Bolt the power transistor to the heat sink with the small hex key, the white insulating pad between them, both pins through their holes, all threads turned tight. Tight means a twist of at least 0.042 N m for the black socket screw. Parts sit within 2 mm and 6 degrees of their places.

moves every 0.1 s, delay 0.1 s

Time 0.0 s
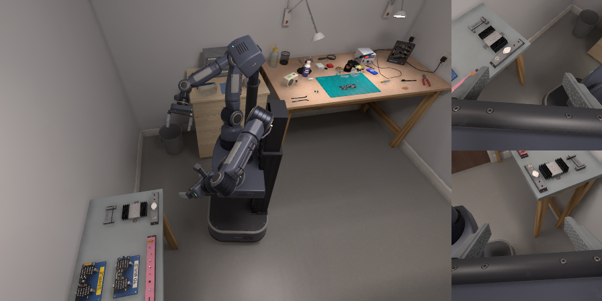C549 R432720483483564425402495518110e509657558 L460710386439567542561507579110e532656429

hold
B500503501
B502512505
B503525510
L500501497 B505538515
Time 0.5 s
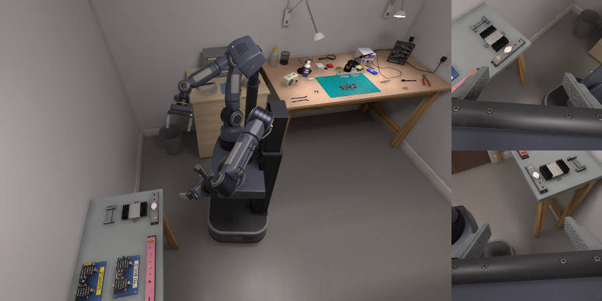C549 R431720478484564425402495517110e507657553 L460709382438568540560507579110e532656425

R500500496 B506548519
B507556522
B507563525
B508568527
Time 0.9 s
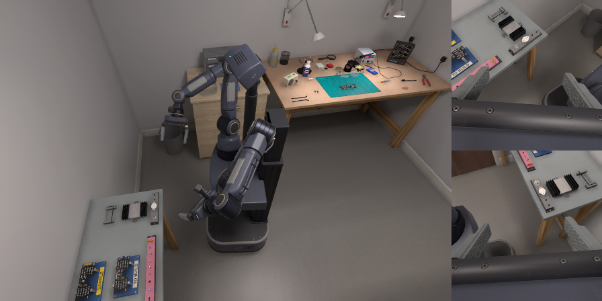C549 R428720450488564424401495511110e500657530 L463710356436568537555507583110e532656404

B508570528
B508568527
B507564526
B506558523
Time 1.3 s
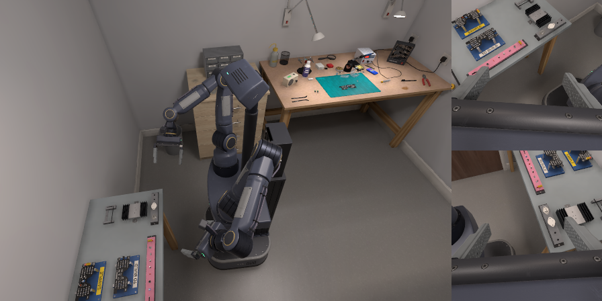C549 R427720415494565424400495504110e492657501 L469710323434567532549507587110e534656377

B506551521
B505540516
B504528512
B502517506
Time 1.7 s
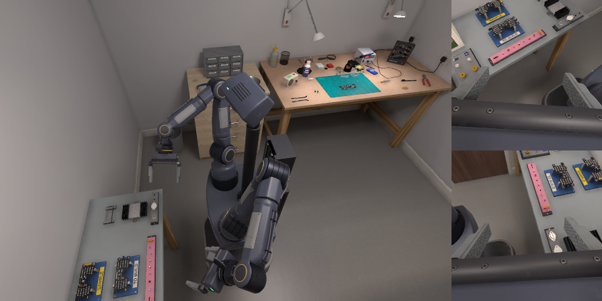C549 R428720393498565424400495499110e489657482 L474710304432567529545507589110e537656361

hold
hold
hold
hold
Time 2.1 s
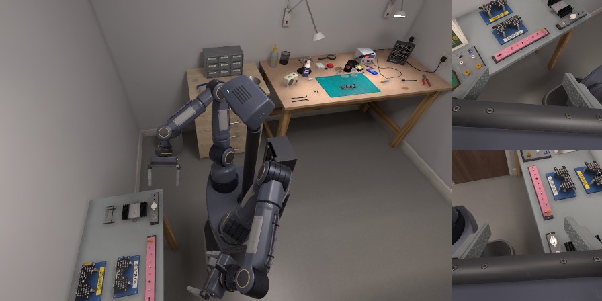C549 R428720392498564423400495498110e489657481 L475710303432568529544507589110e537656359

hold
R498501501 L494501499500501499500
R494504502501500500500 L486504497500503499500
R488508503503501501500 L472508494500505498500
